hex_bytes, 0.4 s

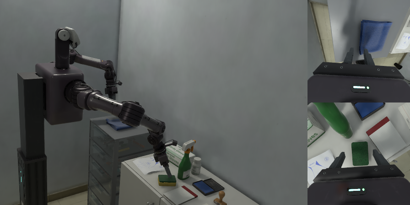R 157 836 1407, 42 91 4, 11 0 -99, 88. L -240 706 2055, 18 95 -24, 58 -30 -76, 31. Camera 916, 3 31 95, 100 -9 0

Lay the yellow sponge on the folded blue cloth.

73D8129B180080080034474C576673A7A7FF82E2F5
